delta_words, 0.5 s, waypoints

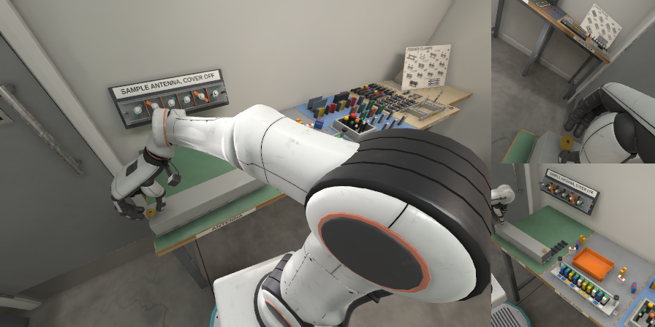R -296 495 293, -2 100 1, -94 -2 -33, 33, tips 21 39 177, 33 93 178, 9 94 178, -14 57 94, -30 55 85. Base. Camera 611, 0 71 70, 100 0 0

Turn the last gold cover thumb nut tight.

R left 2 down 8 away 3 tipnear 1 ccw 52 tipright 1 close 1t500500499i500501500r500500500l500500500 B500500500
